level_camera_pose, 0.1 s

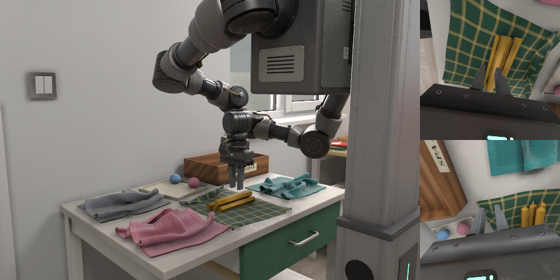R 88 321 1334, -5 100 6, 69 8 -72, 22. L 86 327 1130, 0 100 0, -69 0 73, 22. Base. Camera 410, 0 15 99, 100 0 0
R522580584495600506569508428022 L522582533500600500431500573022 B500500500

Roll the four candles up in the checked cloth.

R530577576496600504569506428022 L522579527500600500431500573022
